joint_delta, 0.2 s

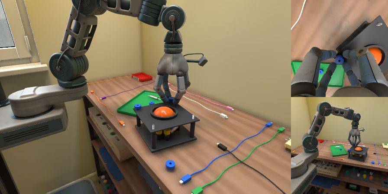R joints 9 41 24 88 -1 69 142, 492 -348 98, 0 0 -100, -98 21 0, 32, tips 0 -26 157, 26 0 157, 0 26 158, -26 0 157. Torso joints 573. Base. Camera 95 -787 345, 50 78 -38, 83 -55 -3

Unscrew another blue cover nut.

R500499500500501500497492t500505500i495500500m500494500r505500500
